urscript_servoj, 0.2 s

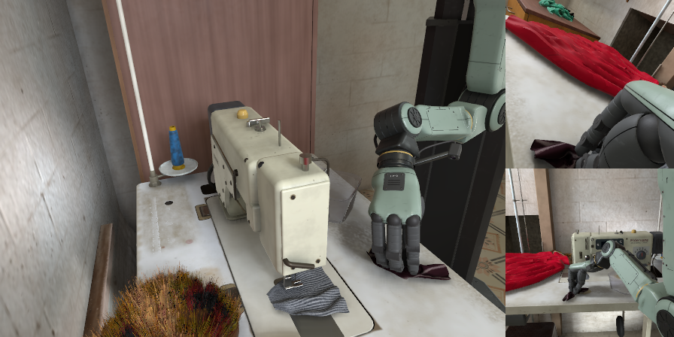R joints 28 -15 118 33 -65 -29, 485 -67 22, 20 19 -96, 98 0 20, 0, tips 18 45 149, 28 60 150, 5 60 150, -16 58 146. Torso joints 623. Camera 1022 -60 449, -78 -44 -44, -47 88 -5
servoj([0.4933, -0.2590, 2.0559, 0.5692, -1.1298, -0.5118])
rq_move(255)
set_thumb([0.018, 0.045, 0.149])
set_index([0.028, 0.060, 0.150])
set_middle([0.005, 0.060, 0.150])
set_ring([-0.016, 0.058, 0.146])
set_torso([0.623])

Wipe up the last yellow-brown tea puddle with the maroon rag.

servoj([0.4909, -0.2600, 2.0546, 0.5665, -1.1284, -0.5090])
set_thumb([0.021, 0.059, 0.145])
set_index([0.027, 0.052, 0.147])
set_middle([0.005, 0.057, 0.148])
